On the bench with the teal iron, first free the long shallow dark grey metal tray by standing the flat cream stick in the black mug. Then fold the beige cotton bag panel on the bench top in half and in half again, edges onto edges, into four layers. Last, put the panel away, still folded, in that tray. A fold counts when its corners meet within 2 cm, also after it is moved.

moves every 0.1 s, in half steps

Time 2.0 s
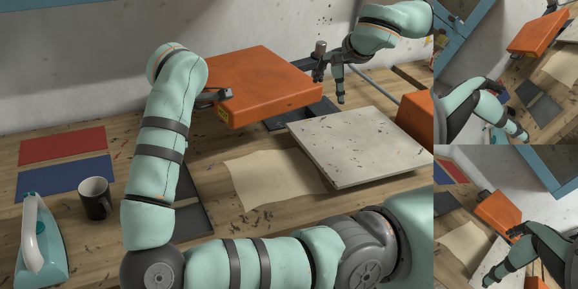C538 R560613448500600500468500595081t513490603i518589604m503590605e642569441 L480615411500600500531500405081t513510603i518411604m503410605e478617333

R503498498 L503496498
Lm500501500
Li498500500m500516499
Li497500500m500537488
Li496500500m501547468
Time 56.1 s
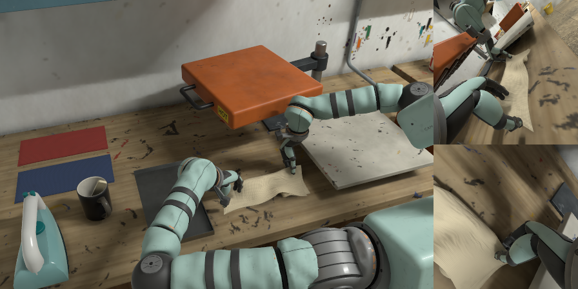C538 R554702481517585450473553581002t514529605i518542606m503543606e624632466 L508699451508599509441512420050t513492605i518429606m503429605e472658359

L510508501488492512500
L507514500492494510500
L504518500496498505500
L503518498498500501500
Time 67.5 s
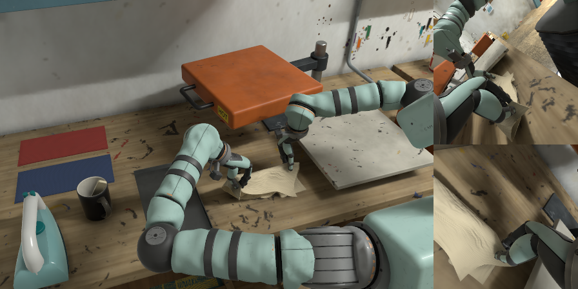C538 R550695478514590459469543585001t514529605i518542605m503542606e625630467 L513686451503600501410503457001t513470603i517457604m503455605e472656373

R478450479520496506500 L484428512502490496500
R473452479519494507500 L480430517501490497500
R469452479517494508500 L475434525501488497500
R469452479516494507500 L470436532502486499500
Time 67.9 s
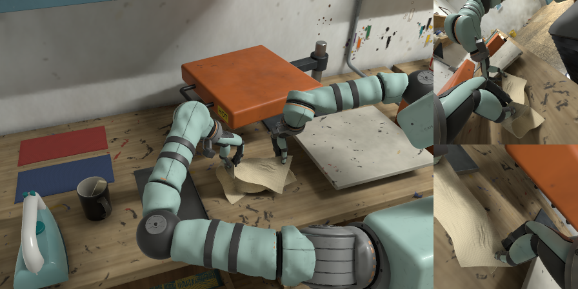C538 R543685474511596473464529589001t514529605i518542605m503542606e622623463 L507671456505600502414505449001t513470603i517457604m503455605e472649376

R466456479516494507500 L465438535502486499500
R463460478514494508500 L461440540502484499500
R461460479513492506500 L459444544503484501500
R461460479513492506500 L459444544503484501500
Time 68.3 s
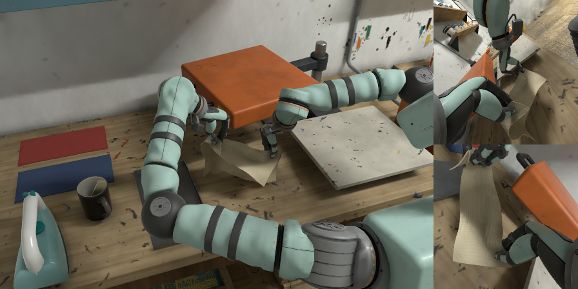C538 R534676470508598484458518589001t514529605i518542605m503542606e616618458 L498658466506600504421507440001t513470603i517457604m503455605e474644384

R463460478514494508500e472494477 L457444545502482499500
R463460478514494508500 L459444544502482499500
R467466480511494507500 L465452538503486501500
R473472483509494504500 L472460531503488501500
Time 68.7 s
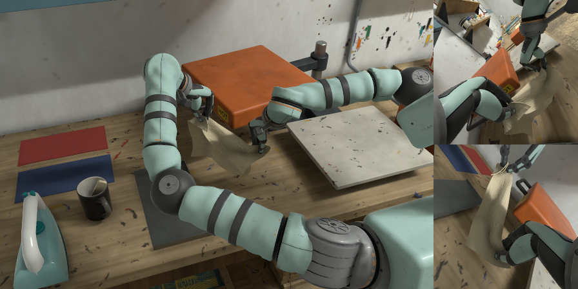C538 R525669467504600494453507588002t514528605i518542606m503542606e611615452 L489647475507600505428508431002t513470603i517457604m503455605e478638394

R487482489 L484476517501492502500
R497492495501500502500 L496490505
hold
R504498500501500502500
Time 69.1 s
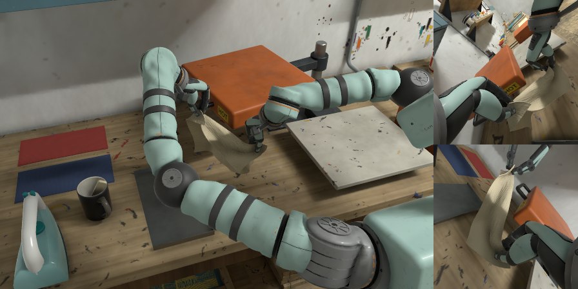C538 R524667466503600495453506588001t514528605i518542606m503542605e609614450 L487646477506600505430508429001t513470603i517457604m503455605e480637396

hold
hold
R503496498 L503496498
hold
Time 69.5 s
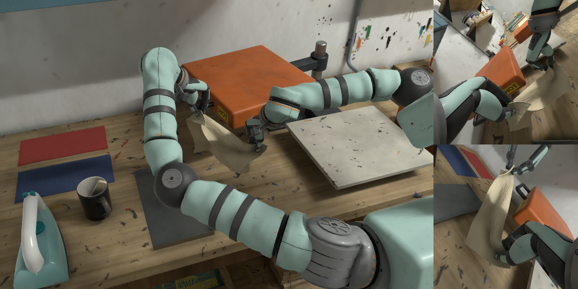C538 R524667466503600495453505588001t514528605i518542606m503542605e609614450 L487646477506600505430508429001t513470603i517457604m503455605e480637396

hold
hold
hold
hold
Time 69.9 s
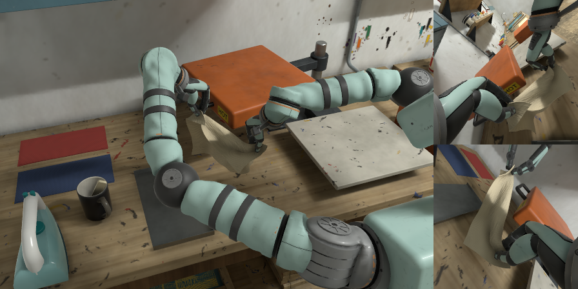C538 R524667466503600495453505588001t514528605i518542606m503542606e609614450 L487646477506600505430508429001t513470603i517457604m503455605e480637396

hold
hold
hold
hold
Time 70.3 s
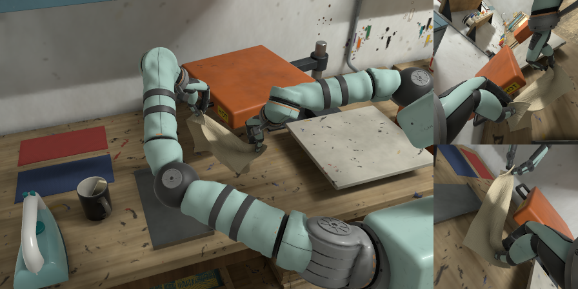C538 R524667466503600495453505588001t514528605i518542606m503542605e609614450 L487646477506600505430508429001t513470603i517457604m503455605e480637396

hold
hold
hold
hold
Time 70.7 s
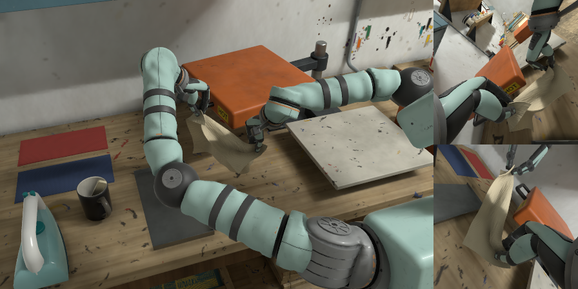C538 R524667466503600495453505588001t514528605i518542606m503542605e609614450 L487646477506600505430508429001t513470603i517457604m503455605e480637396

hold
hold
hold
hold
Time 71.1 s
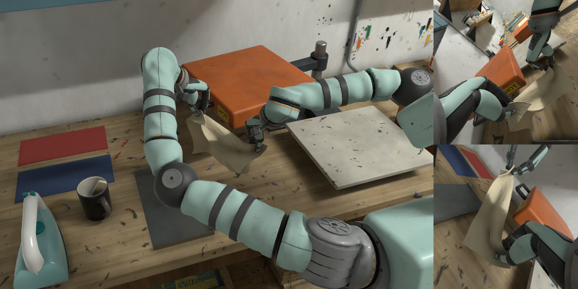C538 R524667466503600495453505588001t514528605i518542606m503542605e609614450 L487646477506600505430508429001t513470603i517457604m503455605e480637396

hold
hold
hold
hold
hold
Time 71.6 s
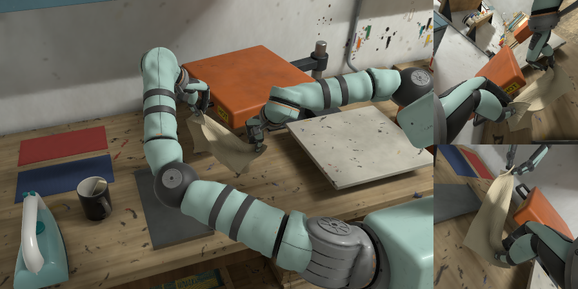C538 R524667466503600495453505588001t514528605i518542606m503542605e609614450 L487646477506600505430508429001t513470603i517457604m503455605e480637396

hold
hold
hold
hold
R509506499503500501500 L508516490501502502500
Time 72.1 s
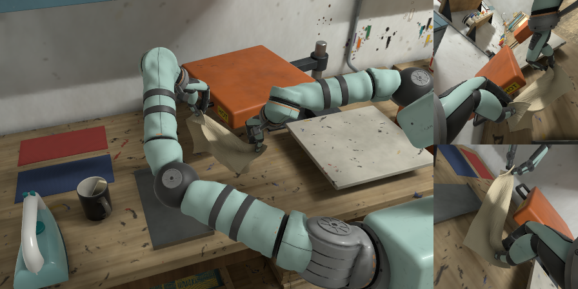C538 R524668466503600496453505588001t514528605i518542606m503542606e609614450 L488646476506600506430508429001t513470603i517457604m503455605e480637396

R514514501504500502500 L513538483499506503500
R517516501505500504500 L516548476498508501500
R520518502507500503500 L522552470498508501500
R523516503 L528550462498508501500
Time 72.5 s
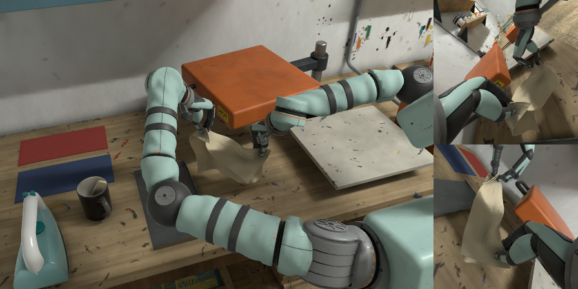C538 R527672467501600500453500588001t514528605i518542605m503542606e612615453 L491658471505600504426506433001t513470603i517457604m503456605e476643390

R525514503 L534546456498510501500
R526514505500502500500 L536542452498510501500
R525512506500504500500 L538542451498510501500
R525512506 L537542449498512501500
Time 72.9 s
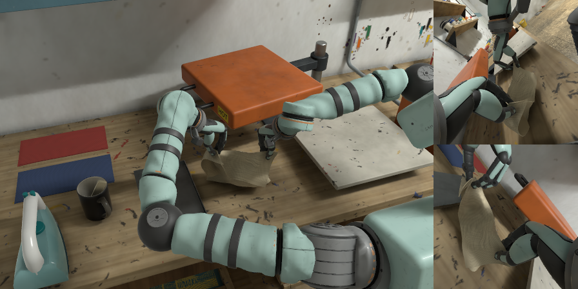C538 R532676468500600500454500589001t514528605i518542605m503542606e616615456 L499669460503600503421505439001t513470603i517457604m503456605e473647379

R524512504500502500500 L537542449497512502500
R523510503500502500500 L536542452497510502500
R521510504500504500500 L536544455497510499500
R518508503500504500500 L534544456497510499500
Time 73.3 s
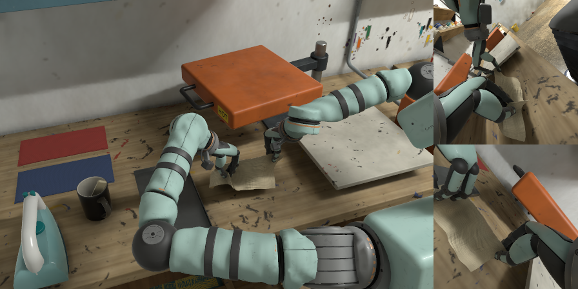C538 R537679469500600500456500590001t514528605i518542605m503542605e619615458 L506679450503600501416503446001t513470603i517457604m503456604e472649370

R515506502500504500500 L530546458498508501500
R511506503500504500500 L532546460498508501500
R510504501500504500500 L531544462498508501500
R509502499500504500500 L529542466500506500500
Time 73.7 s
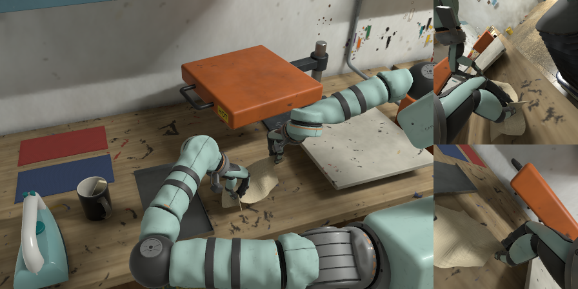C538 R539681470500600500459500591001t513528605i518542605m503542605e620615459 L512690441502600501413502451001t513470603i517457604m503456604e471651363

R509502499500504500500 L527542467500506500500
R506504499 L523540469498506501500
R506502499 L520536471500506500500
R506500499 L518532475500504500500
